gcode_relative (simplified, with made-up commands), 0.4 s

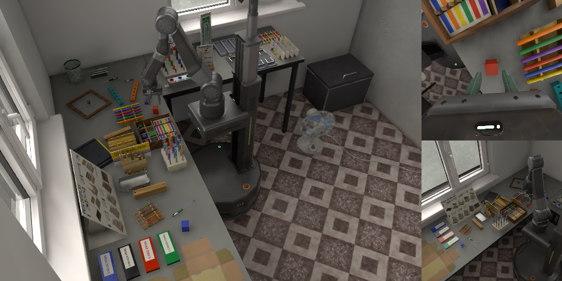R 333 -216 77, 0 0 -100, 93 -37 0, 46. Base. Camera 735 1463 1514, -28 -63 -72, -90 43 -2

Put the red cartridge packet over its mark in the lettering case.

G91 G1 X-0.1 Y0.7 Z-0.4
